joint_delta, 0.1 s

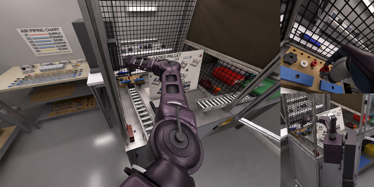R joints 94 78 -102 71 54 -57 68, 494 -615 105, 11 -9 -99, 49 -86 13, 6, tips 12 26 104, 13 52 105, 5 37 56, -8 35 51, -18 34 46. Torso joints 687. Base. Head -60 43. Camera 92 -76 514, 36 -63 -68, -87 -50 0

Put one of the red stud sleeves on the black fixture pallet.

R501525509528524541410494t500505499i500495498m500500500r500499500l500500500 B500500500
